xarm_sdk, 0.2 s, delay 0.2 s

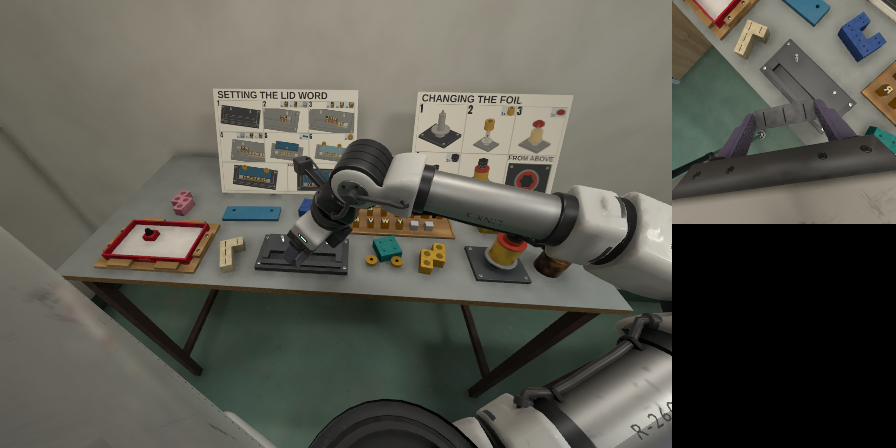R 502 258 140, 6 50 -87, 99 -11 0, 81. Base. Camera 241 41 510, 62 36 -70, 50 -87 0
arm.set_servo_cartesian([502.4, 257.6, 139.6, 179.7, -30.0, 84.1])
arm.set_gripper_position(626)
base.move(0.0, 0.0, 0.0)

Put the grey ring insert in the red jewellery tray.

arm.set_servo_cartesian([485.9, 363.3, 141.3, 179.5, -30.7, 94.3])
arm.set_gripper_position(603)
base.move(0.1, -0.1, 0.0)
